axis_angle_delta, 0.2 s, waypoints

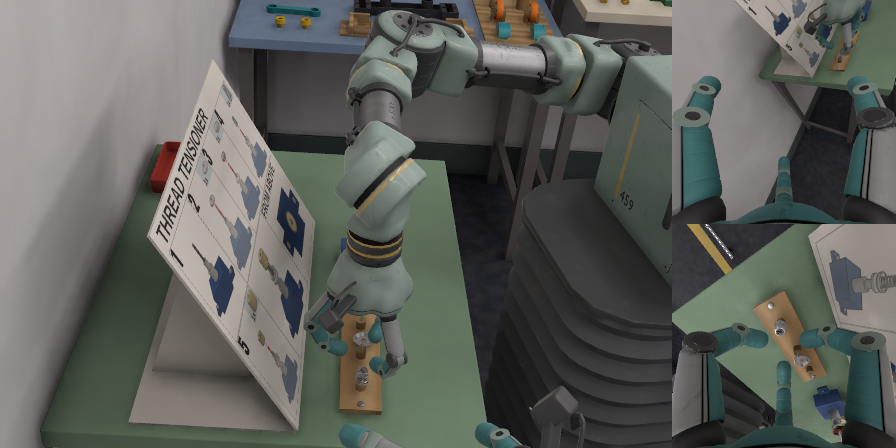R 484 102 54, 0 0 -100, 34 -94 0, 39, tips 0 -27 133, 24 14 133, -24 14 133. L 514 415 207, 45 -77 -44, -85 -52 4, 142, tips 0 82 147, 71 -41 147, -71 -41 147. Base. Camera 679 816 742, -17 -81 -56, -98 17 5

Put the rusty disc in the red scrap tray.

right position: -1.1 -5.4 2.0; rotation: -0.02 0.02 -1.00 4.0; thumb: 0.0 0.1 0.0; index: 0.0 0.0 0.0; middle: 0.0 0.0 0.0
left position: 0.0 -0.1 0.0; rotation: 0.90 -0.42 0.11 0.1
base: 0.0 0.0 0.0
